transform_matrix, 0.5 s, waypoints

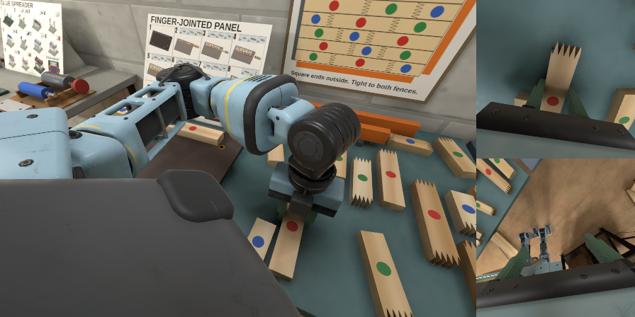R 305 -306 1158, 0 0 -100, 0 -100 0, 110. L 394 190 866, 0 -1 -100, 56 -83 0, 39. Base. Head 57 44. Camera 181 69 1241, 39 61 -69, 84 -54 0
right matrix: 1.000 0.000 0.000 0.305 0.000 -1.000 0.000 -0.306 0.000 0.000 -1.000 1.158; gripper: 0.110
left matrix: 0.831 0.557 -0.001 0.394 0.557 -0.831 -0.007 0.190 -0.005 0.005 -1.000 0.866; gripper: 0.039
base: 0.000 0.000 0.000
head: 0.998 0.765

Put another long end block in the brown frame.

left matrix: 0.853 0.522 0.000 0.392 0.522 -0.853 -0.009 0.204 -0.005 0.007 -1.000 0.937; gripper: 0.032
